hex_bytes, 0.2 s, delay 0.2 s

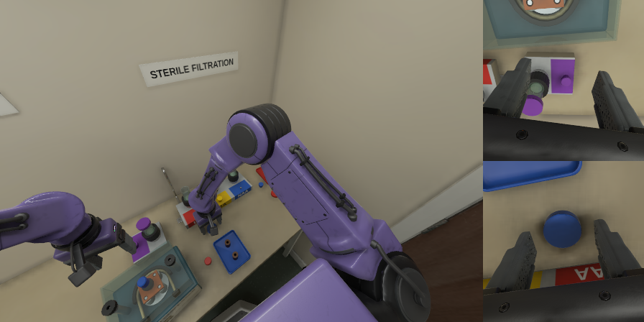R -127 659 303, 0 100 0, -81 0 -59, 64. L -327 464 136, 0 100 0, -89 0 -45, 68. Base. Camera 695, 0 69 73, 100 0 0

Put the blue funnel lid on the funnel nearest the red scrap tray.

8067F4889800800800510800800800800800800473800800800
